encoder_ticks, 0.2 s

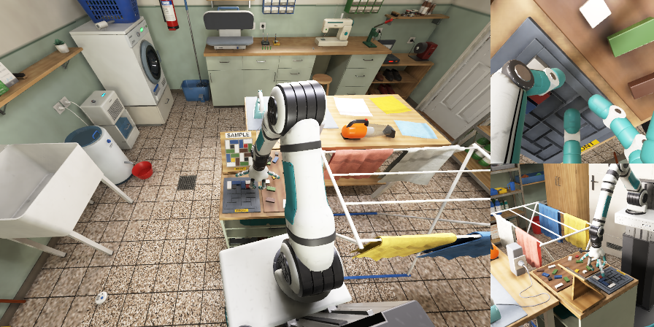R joints 3 37 118 0 24 -165, 511 -21 66, 0 0 -100, -96 30 0, 34, tips 0 -25 147, 112 -37 129, 15 21 147, -15 20 147, -113 -37 129. Torso joints 805. Base. Camera 17 169 885, 61 -15 -78, -24 -97 0
2079,2472,3391,2046,2327,167,34,0,-25,147,112,-37,129,15,21,147,-15,20,147,-113,-37,129,805,0,0,2048

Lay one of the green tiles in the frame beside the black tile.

2153,2467,3413,2044,2310,173,35,0,-25,147,113,-37,129,15,21,147,-15,21,147,-112,-37,129,804,0,0,2048
